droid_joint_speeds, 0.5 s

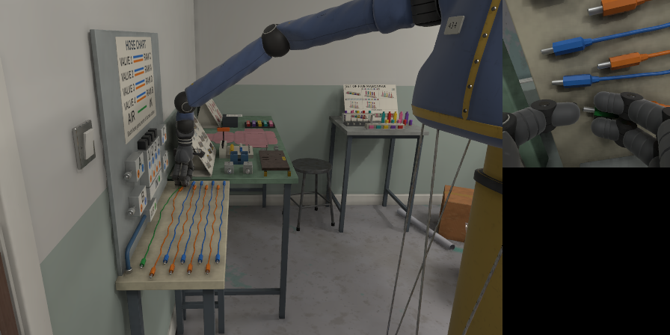R joints 75 55 -116 51 -51 14 30, 778 -809 5, 4 -2 -100, 45 89 0, 13, tips 0 -18 159, 15 17 160, -15 16 160. Torso joints 915. Base. Camera 870 772 606, -22 -92 -32, -97 23 1

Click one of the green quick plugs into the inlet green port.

[-0.01, 0.03, 0.00, 0.00, 0.02, 0.01, -0.04, 0.92, 0.000, 0.000, 0.000, 0.000, 0.000, -0.002, 0.000, 0.000, 0.000, 0.000, 0.000, 0.000, 0.000]
